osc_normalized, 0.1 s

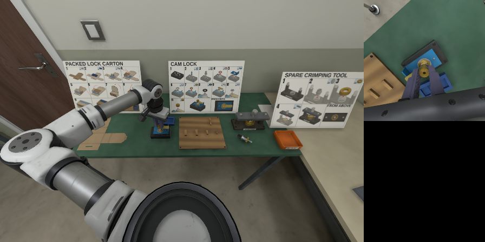R 684 114 78, 0 0 -100, 37 93 0, 19. Base. Head 0 50. Camera 247 0 631, 64 0 -77, 0 -100 0

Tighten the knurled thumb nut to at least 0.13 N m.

[0.000, 0.000, 0.000, -0.007, 0.000, -0.001, 1.00, 0.000, 0.000, 0.000, 0.000, 0.000]
